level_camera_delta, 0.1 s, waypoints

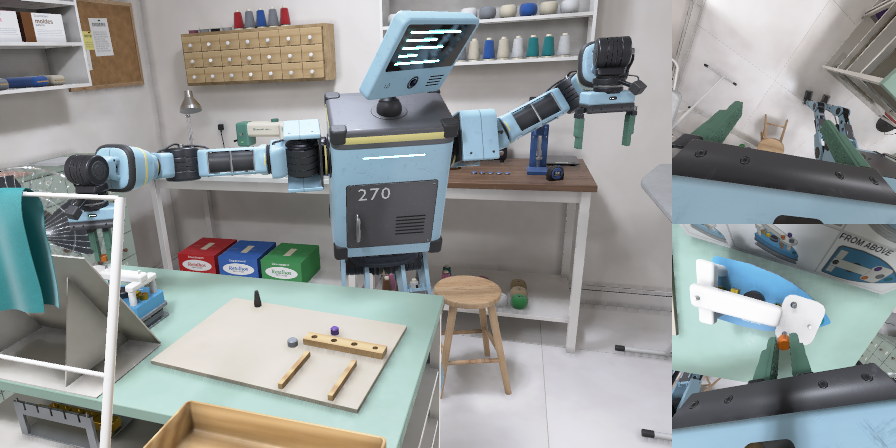R -580 423 1149, -1 100 1, -99 -1 -15, 17. L 639 234 1254, 0 100 0, -100 0 -7, 110. Base. Camera 1460, -2 31 95, 100 5 0

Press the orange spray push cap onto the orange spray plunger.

R499510500500500500484 L500500500500500500500 B500500500
